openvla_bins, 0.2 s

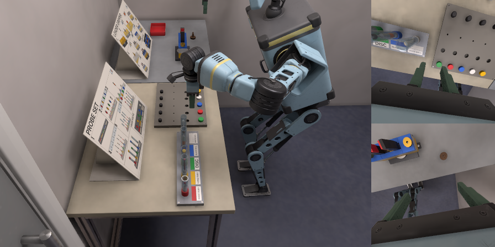R 109 -675 1697, 0 71 71, -2 -71 71, 110. L 26 -90 1211, 0 71 70, -2 -70 71, 35. Base. Camera 935, 0 -71 -70

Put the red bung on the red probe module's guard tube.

128 128 128 128 128 128 255 140 127 162 128 128 128 82 128 128 128
